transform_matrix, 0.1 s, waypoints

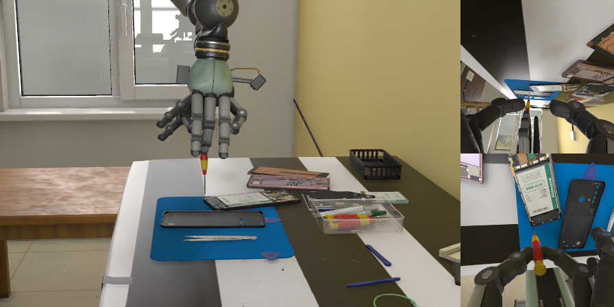R 329 96 805, -10 -12 -99, 12 -99 10, 6, tips 0 -12 144, 23 78 145, 0 11 146, -23 78 145. L 348 270 788, 0 -71 -71, 100 0 0, 29, tips 0 24 129, 23 -102 129, 0 -23 131, -23 -103 129. Base. Camera 322 -1054 1051, 4 97 -22, 100 -4 0
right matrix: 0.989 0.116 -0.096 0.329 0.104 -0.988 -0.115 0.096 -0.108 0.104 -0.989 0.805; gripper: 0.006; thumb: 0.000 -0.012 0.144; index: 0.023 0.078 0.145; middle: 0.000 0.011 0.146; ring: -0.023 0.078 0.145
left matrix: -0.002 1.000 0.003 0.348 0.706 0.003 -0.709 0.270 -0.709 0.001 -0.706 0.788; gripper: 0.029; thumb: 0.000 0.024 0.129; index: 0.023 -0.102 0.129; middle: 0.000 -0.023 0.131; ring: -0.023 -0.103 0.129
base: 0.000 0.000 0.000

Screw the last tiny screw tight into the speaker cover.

right matrix: 0.505 0.862 0.039 0.329 0.855 -0.494 -0.156 0.094 -0.116 0.112 -0.987 0.805; gripper: 0.000; thumb: 0.000 0.006 0.135; middle: 0.000 -0.018 0.129
left matrix: -0.004 1.000 0.001 0.348 0.710 0.004 -0.704 0.270 -0.704 -0.002 -0.710 0.788; gripper: 0.030; index: 0.023 -0.102 0.130
